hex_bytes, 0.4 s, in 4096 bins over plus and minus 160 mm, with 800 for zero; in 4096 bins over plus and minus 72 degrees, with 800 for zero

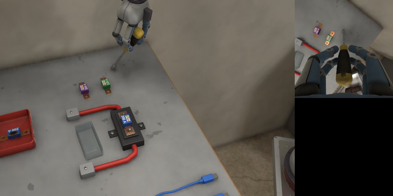R -51 564 815, -15 98 11, 59 0 80, 23, tips 18 -20 146, 18 19 146, -18 20 147, -18 -20 146. Base. Camera 715, 0 70 71, 100 0 0

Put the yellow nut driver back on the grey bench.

4E080FA7A8038D67F8D03800800800800800800800800800800800800800800800
